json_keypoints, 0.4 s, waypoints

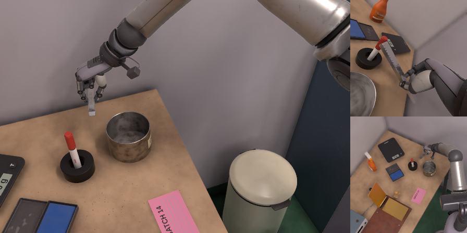R 408 -605 889, 14 1 -99, 91 -41 12, 4, tips 13 27 104, 14 50 106, 6 38 53, -8 37 47. Camera 615 81 1525, -39 -58 -72, -83 55 0
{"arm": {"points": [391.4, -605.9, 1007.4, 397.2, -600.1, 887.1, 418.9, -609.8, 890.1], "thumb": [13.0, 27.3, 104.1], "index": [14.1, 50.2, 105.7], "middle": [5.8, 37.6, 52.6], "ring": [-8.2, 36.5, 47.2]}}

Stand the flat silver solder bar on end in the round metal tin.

{"arm": {"points": [340.8, -594.0, 1046.1, 386.4, -549.5, 944.0, 401.6, -562.0, 947.3], "thumb": [15.0, 43.3, 98.2], "index": [16.3, 34.0, 99.5], "middle": [5.8, 37.8, 53.5], "ring": [-8.2, 36.6, 47.2]}}
